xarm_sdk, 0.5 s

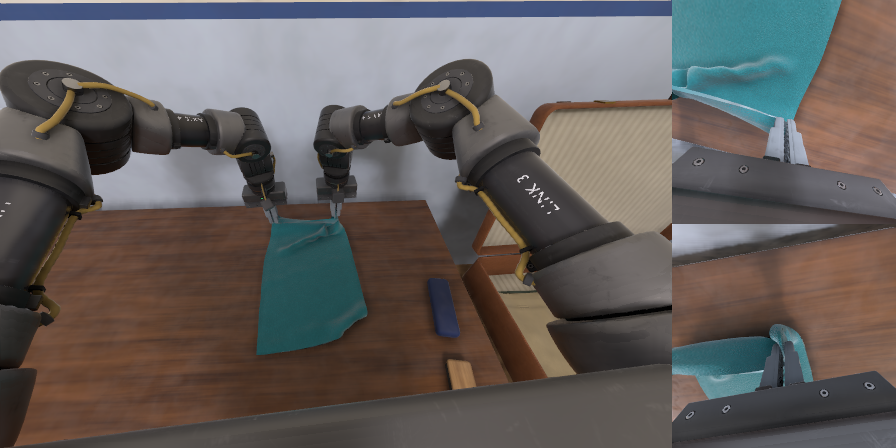R 620 -56 205, 0 2 -100, 4 -100 -2, 4. L 611 137 204, 0 -1 -100, -3 100 -1, 4. Base. Head -6 49. Camera 128 -7 710, 66 -7 -75, -10 -100 0
right.set_servo_cartesian([620.4, -55.9, 204.8, -179.1, 0.1, 2.0])
right.set_gripper_position(34)
left.set_servo_cartesian([610.6, 137.2, 204.0, -179.2, -0.2, -178.3])
left.set_gripper_position(28)
base.move(0.0, 0.0, 0.0)
head.move(-5.7, 48.8)

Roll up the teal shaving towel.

right.set_servo_cartesian([646.8, -57.4, 182.9, -179.8, 0.0, 2.3])
right.set_gripper_position(11)
left.set_servo_cartesian([637.9, 141.1, 182.5, -179.8, 0.0, -177.9])
left.set_gripper_position(5)
